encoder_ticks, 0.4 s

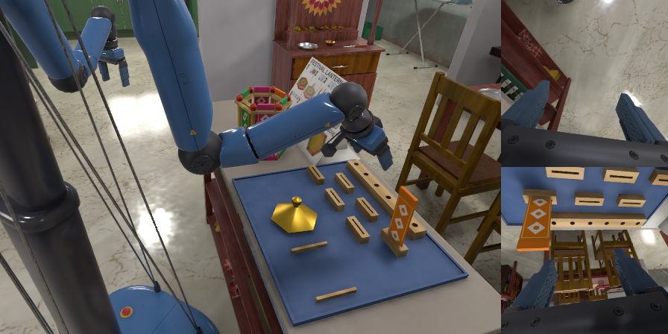R joints 53 2 114 15 -81 -22, 412 -561 1072, 54 -29 -79, 47 88 0, 80. L joints 27 17 96 0 -114 -27, 482 418 1041, 0 0 -100, 0 100 0, 94. Torso joints 842. Base. Camera -376 -631 1535, 72 38 -57, 49 -87 3
2651,2073,3341,2219,1122,1795,80,2352,2247,3143,2048,754,1744,94,842,0,0,2048

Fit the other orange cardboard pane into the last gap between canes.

2715,2124,3221,2165,1225,1868,80,2352,2247,3142,2048,755,1744,94,842,0,0,2048
